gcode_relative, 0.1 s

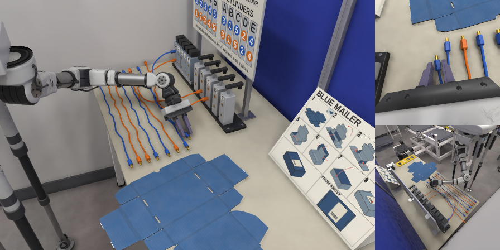R 766 -53 18, 16 -68 -71, -97 -22 0, 22. Base. Camera 447 -968 847, 26 73 -63, 94 -33 0

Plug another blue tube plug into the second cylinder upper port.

G91 G1 X0.0 Y0.0 Z0.0 A0.0 B0.0 C0.0 S0.4
